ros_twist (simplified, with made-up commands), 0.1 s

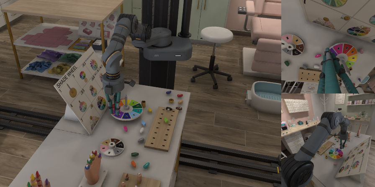R 614 -250 86, 0 0 -100, -71 -70 0, 19. Base. Camera 1769 -139 985, -82 1 -57, 1 100 1

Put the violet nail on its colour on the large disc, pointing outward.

twist: {linear: {x: -0.024, y: 0.032, z: -0.013}, angular: {x: -0.03, y: -0.01, z: 1.85}}
gripper: {position: 0.000}
cmd_vel: {linear: {x: 0.000, y: 0.000}, angular: {z: 0.00}}
